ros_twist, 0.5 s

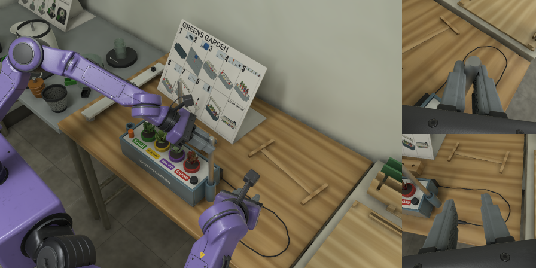R 453 -425 308, 73 30 -62, 37 -93 0, 32. L 543 -214 253, 46 -69 -55, -83 -56 0, 15. Base. Camera -16 -757 1133, 47 49 -73, 72 -70 0

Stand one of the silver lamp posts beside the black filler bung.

right_twist: {linear: {x: 0.000, y: 0.000, z: 0.000}, angular: {x: 0.00, y: 0.00, z: 0.00}}
right_gripper: {position: 0.032}
left_twist: {linear: {x: 0.000, y: 0.000, z: -0.052}, angular: {x: 0.00, y: 0.00, z: 0.00}}
left_gripper: {position: 0.000}
cmd_vel: {linear: {x: 0.000, y: 0.000}, angular: {z: 0.000}}
